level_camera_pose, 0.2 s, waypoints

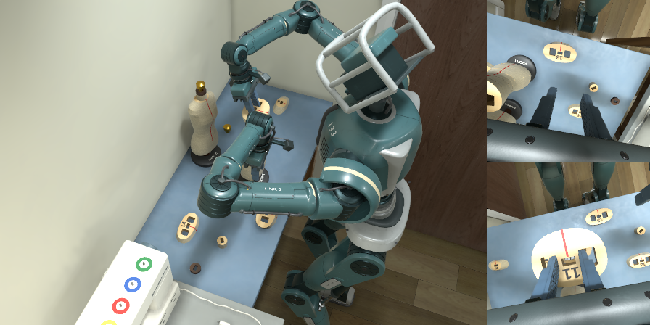R 36 1205 1192, 29 95 -11, -35 0 -94, 29. L 47 1280 1001, 0 100 1, -35 1 -94, 36. Base. Camera 1567, 0 78 63, 100 0 0
R509801548529595489465500406029 L512820500500600501465501406036 B500500500

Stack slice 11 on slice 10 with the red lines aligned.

R509805548529595489465500406027
